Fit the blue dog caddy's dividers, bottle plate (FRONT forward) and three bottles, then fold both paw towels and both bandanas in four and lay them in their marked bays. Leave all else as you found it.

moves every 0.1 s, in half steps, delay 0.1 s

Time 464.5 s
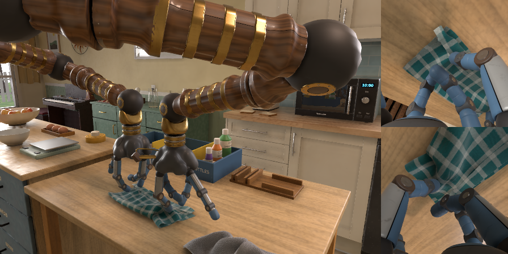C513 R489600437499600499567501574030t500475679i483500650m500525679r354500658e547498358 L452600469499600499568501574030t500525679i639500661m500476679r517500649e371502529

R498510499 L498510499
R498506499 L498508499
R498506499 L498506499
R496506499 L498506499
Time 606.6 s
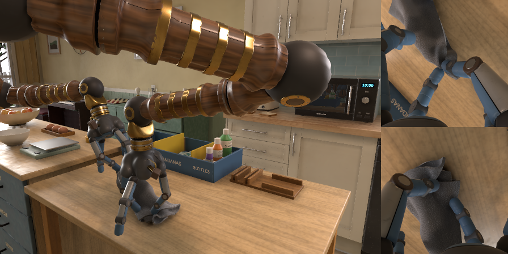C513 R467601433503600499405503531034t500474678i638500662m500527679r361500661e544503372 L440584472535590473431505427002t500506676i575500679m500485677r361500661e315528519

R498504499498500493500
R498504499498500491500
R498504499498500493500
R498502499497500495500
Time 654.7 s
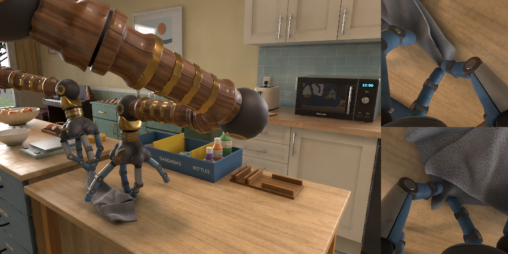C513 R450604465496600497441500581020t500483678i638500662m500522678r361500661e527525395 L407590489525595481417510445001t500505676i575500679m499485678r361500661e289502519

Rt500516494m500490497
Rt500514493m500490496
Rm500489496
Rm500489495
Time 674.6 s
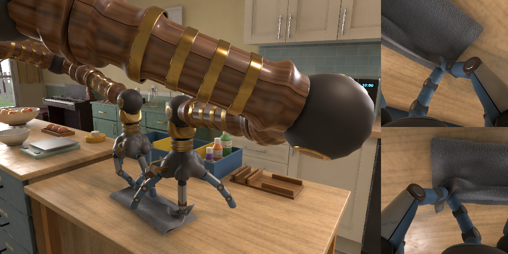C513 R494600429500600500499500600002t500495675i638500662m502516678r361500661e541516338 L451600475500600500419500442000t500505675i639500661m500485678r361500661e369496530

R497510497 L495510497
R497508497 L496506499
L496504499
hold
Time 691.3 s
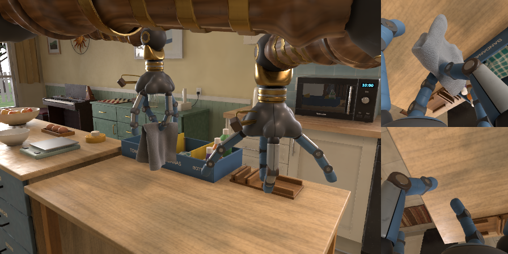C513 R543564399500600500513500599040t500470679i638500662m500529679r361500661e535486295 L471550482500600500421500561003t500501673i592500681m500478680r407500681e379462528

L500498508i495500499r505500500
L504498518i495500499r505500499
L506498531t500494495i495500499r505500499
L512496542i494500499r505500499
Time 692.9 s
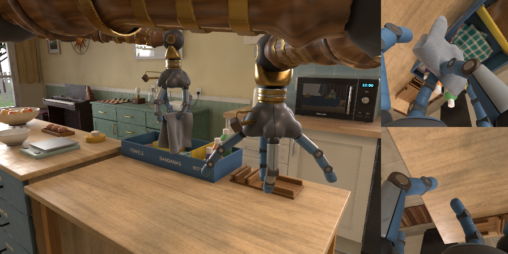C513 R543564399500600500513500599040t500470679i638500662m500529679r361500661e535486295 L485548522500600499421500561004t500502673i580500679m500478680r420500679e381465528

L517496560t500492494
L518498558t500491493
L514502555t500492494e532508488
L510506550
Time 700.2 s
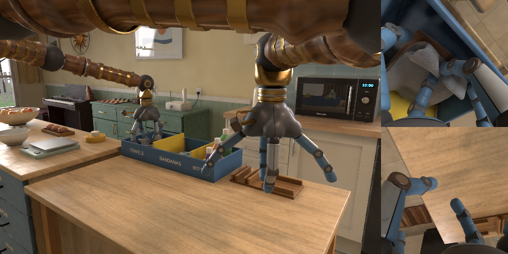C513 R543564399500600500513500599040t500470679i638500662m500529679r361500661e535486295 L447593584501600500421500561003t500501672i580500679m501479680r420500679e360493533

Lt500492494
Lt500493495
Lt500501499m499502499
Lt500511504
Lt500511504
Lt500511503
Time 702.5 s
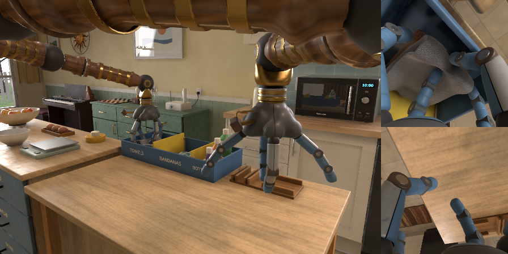C513 R543564399500600500513500599040t500470679i638500662m500529679r361500661e535486295 L447592585501600500421500561025t500525679i580500679m500480679r420500679e359493533

L488488505
L488484505t500501501
L489482503
L491482504e506488502
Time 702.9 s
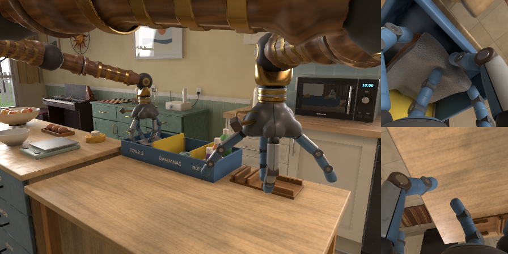C513 R543564399500600500513500599040t500470679i638500662m500529679r361500661e535486295 L445590586501600500421500561025t500525679i580500679m500480679r420500679e358492533

L491482504
L493476504
L493470502
L494468500
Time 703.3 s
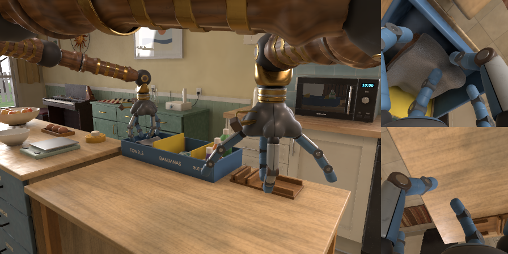C513 R543564399500600500513500599040t500470679i638500662m500529679r361500661e535486295 L444585587501600500421500561025t500525679i580500679m500480679r420500679e356488534

L494468500
L496466499
L497464495
L497460487e501476502
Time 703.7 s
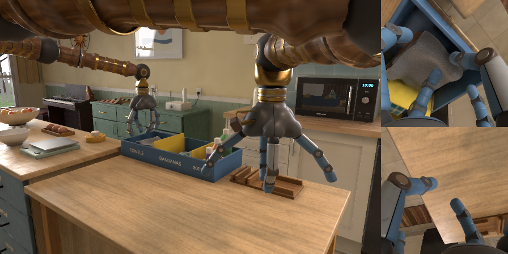C513 R543564399500600500513500599040t500470679i638500662m500529679r361500661e535486295 L443578587501600500421500561025t500525679i580500679m500480679r420500679e354484535

L499456479
L500452475
L501452471
L503452472
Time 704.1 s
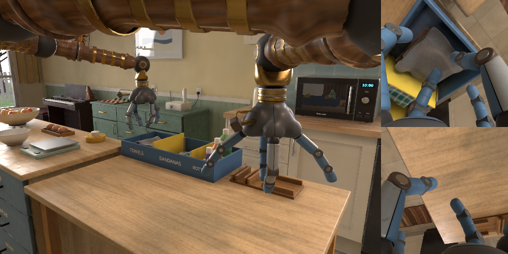C513 R543564399500600500513500599040t500470679i638500662m500529679r361500661e535486295 L443569583501600501421500561025t500525679i580500679m500480679r420500679e351478535

Re504502509 L503454472e502474501
L503458474e502474499
Re504498507 L500464477
L498476483
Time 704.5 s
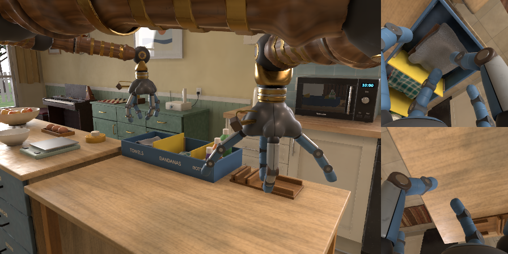C513 R543564399500600500513500599040t500470679i638500662m500529679r361500661e535486295 L445559577501600501421500561025t500525679i580500679m500480679r420500679e349472535

L500480492
L498496493
hold
hold
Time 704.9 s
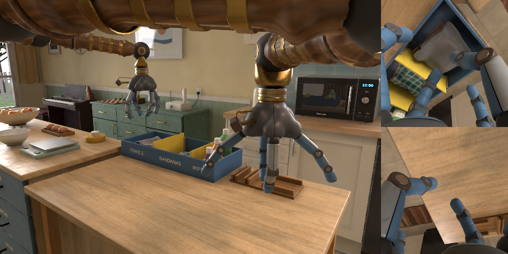C513 R543564399500600500513500599040t500470679i638500662m500529679r361500661e535486295 L445556575501600500421500561025t500525679i580500679m500480679r420500679e349470535

hold
L503500497500502500500
L510500492
L521500485500504500500
L530500481500508500500
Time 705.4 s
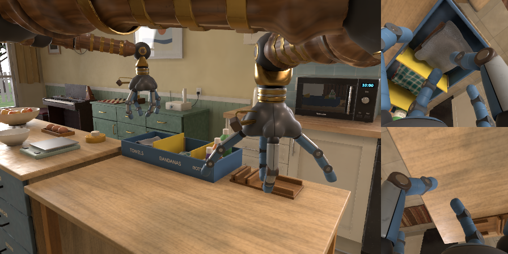C513 R543564399500600500513500599040t500470679i638500662m500529679r361500661e535485295 L447556574500600500421500562025t500525679i580500679m500480679r420500679e351470535

L540502475500510500500
L545502471500512500500
L547502471500512500500
L547502471501510498500
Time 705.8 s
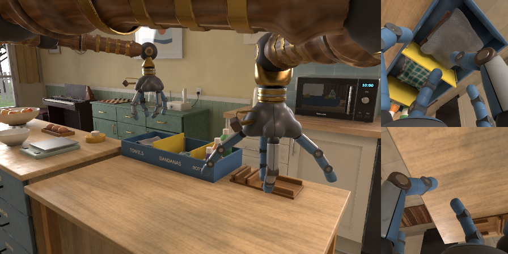C513 R543564399500600500513500599040t500470679i638500662m500529679r361500661e535485295 L456557569500600500427500568025t500525679i580500679m500480679r420500679e359472534

L545502471501510498500e548502492
L545502471500512500500
L547500471500512500500
L547502471501512498500
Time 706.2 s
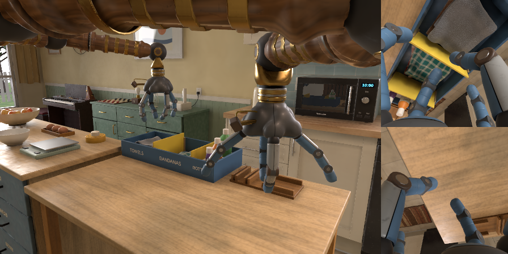C513 R543564399500600500513500599040t500470679i638500662m500529679r361500661e535485295 L467558562500600500433500574025t500525679i580500679m500480679r420500679e369473532

L540502473501510498500
L533502478500508500500
L523500485500506500500e532504490
L513500491e521500491
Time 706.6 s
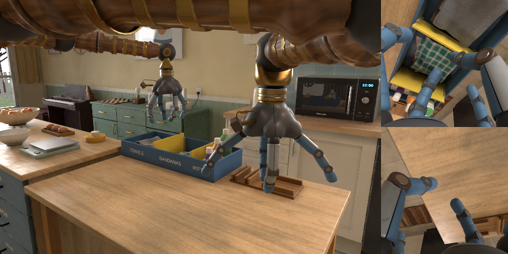C513 R543564399500600500513500599040t500470679i638500662m500529679r361500661e535485295 L476559557500600499438500579025t500525679i580500679m500480679r420500679e376474530

hold
hold
L496496499
hold
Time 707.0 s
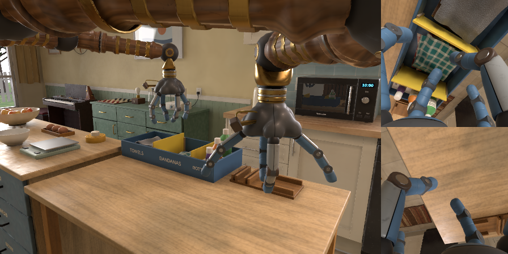C513 R543564399500600500513500599040t500470679i638500662m500529679r361500661e535485295 L478559557500600500439500579025t500525679i580500679m500480679r420500679e377474530

Rt500497500i505500498m500503500r497500499 Li530500498m500495500r470500498
R496496499t500492500m500509500 L493494494t500505500i555500487m500489500r439500483
R494494498t500487500m500514500 L488490491t500511499i553500484m500484500r442500481
R492488500t500484500i501500500m500517500r498500499 L480480482502498501500t500515499i531500486m500482500r466500483
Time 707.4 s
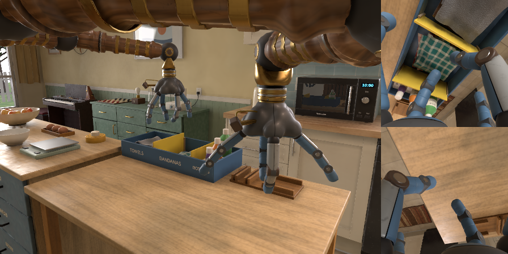C513 R543564399500600500513500599054t500463679i643500660m500537679r358500660e535485295 L477558555500600500439500579039t500530679i628500670m500472679r368500668e375473530

R490484499t500482500i503500498m500518500r497500498 L470472473500496500500t500517500i514500491m500481500r486500489
R488480499t500482500m500519500r497500498 L463464467500494500500t500517500i511500492m500481500
R488478499t500482500m500519500 L462462465500494500500t500518500m500481500e467472506
R488478499t500483500m500519500 L460462463500494500500t500518500m500481500e465470505
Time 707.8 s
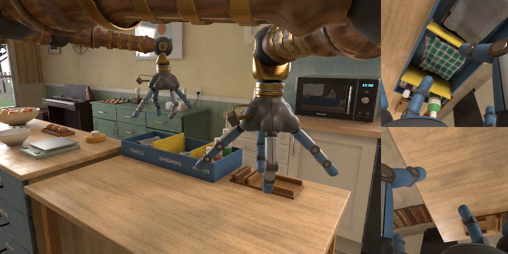C513 R541560399500600500513500599099t500440679i646500658m500559679r354500657e535483295 L470551549500600501436499577083t500552679i645500659m500449679r355500658e367468533

R488478499t500483500m500519500 L457466460498494499500t500518500m500481500e465474505
R488478499t500482500m500519500 L455470457498492501500t500518500m500481500
R486482498t500482500m500519500 L454476457498492501500t500518500i502500498m500481500
R488486499501500498500t500482500m500519500 L454482457498492499500t500517500m500481500
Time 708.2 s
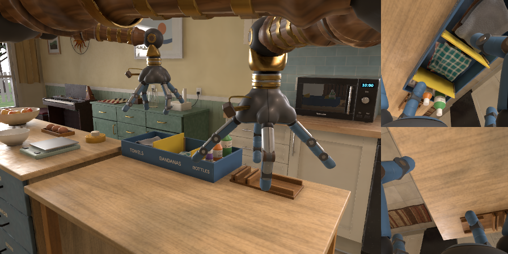C513 R539556399500600500513500599144t500418679i646500657m500581679r354500658e535481294 L461545540500600501432499573128t500575679i644500659m500427679r354500657e357462534

R488488499t500483500m500518500 L452488454498492499500t500517500m500481500e462486502
R488486499t500484500m500518500 L452490454498492501500t500519500m500482500
R490486497t500485500m500517500 L452492454498492501500t500518500m500482500
R490488499 L450496454498492501500t500516500m500482500
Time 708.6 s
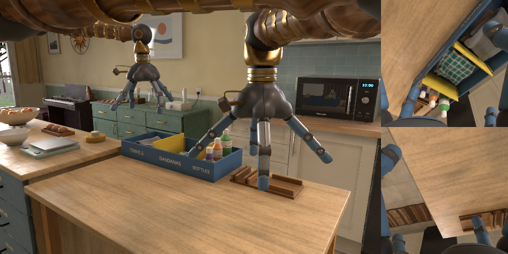C513 R537553398501600500513500599190t500396679i646500657m500605679r354500658e535480294 L451543530501600501427500568175t500598679i644500659m500404679r354500657e347459534

R488488499 L450496454500492500500t500511500m500487500e465490499
R486488498t500498500 L452496454500492500500e468486498
R488488497 L452494454498492501500t500503500e469490498
R488488497 L450494454498492501500e468494498
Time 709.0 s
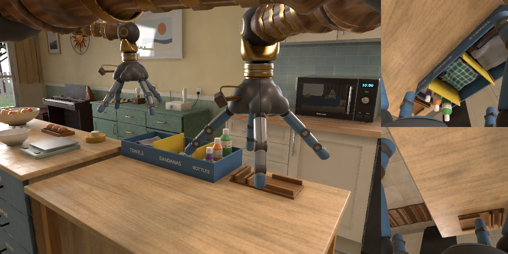C513 R535551398500600500513500599195t500390679i646500657m500610679r354500658e535479294 L441542520501600501423500563195t500609679i644500659m500390679r354500657e338456534

R488488499 L450496454498492501500e466492497
R488488499 L452496454498492499500e468492496
R488486499 L452494454498492499500
R488486499 L450494454498490501500
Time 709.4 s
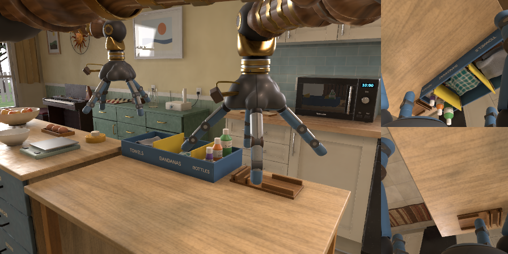C513 R533549398501600500513500599195t500390679i646500657m500610679r354500658e534478293 L431541509501600501419500558195t500610679i644500659m500391679r354500657e330453533

R488488499 L452494454499492502500
R488488499 L452496454499492502500e472488495
R490488499 L452496454498492499500e471488492
R490488497 L452496454498492499500e471490492
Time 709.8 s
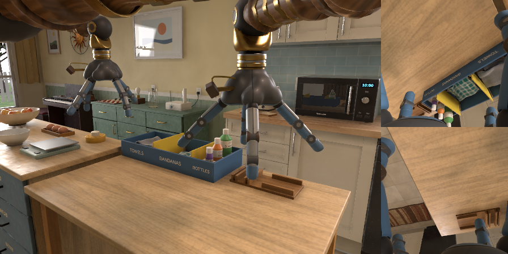C513 R531546398501600500513500599195t500390679i646500657m500610679r354500658e534476293 L421540499501600501415500553195t500610679i644500659m500391679r354500657e323451531

R488488497 L452496456498492501500
R488488499 L455494459499492502500
R490490499 L462496465500494500500
R492494498 L474498474498496499500
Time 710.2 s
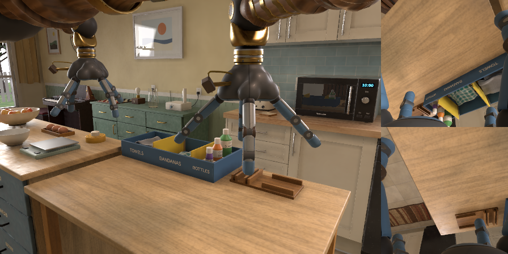C513 R529544398500600500513500599195t500390679i646500657m500610679r354500658e534475293 L412539491501600501412500547195t500610679i644500659m500391679r354500657e317449529

R494496498 L483498485
L491498494
hold
R498498499
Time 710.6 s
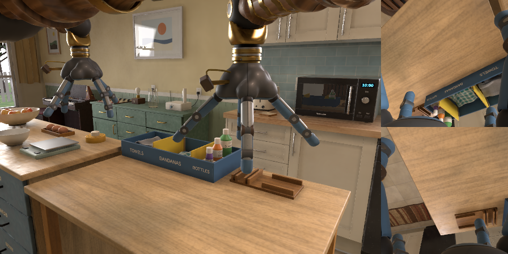C513 R529544398500600500513500599195t500390679i646500657m500610679r354500658e534475293 L410539489501600500412500547195t500610679i644500659m500391679r354500657e315449529

hold
hold
hold
hold
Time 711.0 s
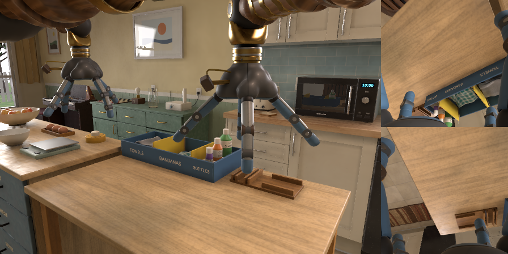C513 R529544398500600500513500599195t500390679i646500657m500610679r354500658e534475293 L410539489500600500412500547195t500610679i644500659m500391679r354500657e315449529

hold
L496500499
hold
hold
